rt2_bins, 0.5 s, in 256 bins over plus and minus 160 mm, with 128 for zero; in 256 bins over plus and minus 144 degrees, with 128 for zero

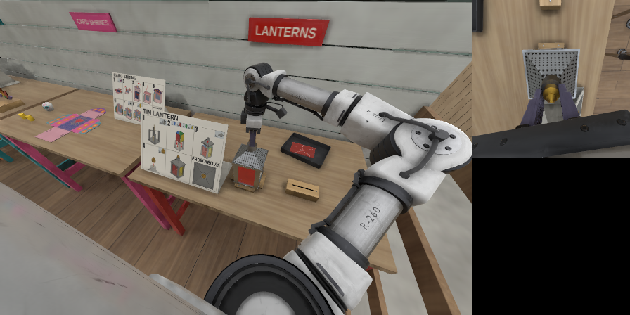R 695 163 1027, 0 0 -100, -96 -27 0, 26. Base. Camera 244 32 1406, 64 28 -71, 40 -92 0

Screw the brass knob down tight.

0 128 127 128 128 128 111 170 128 128 128
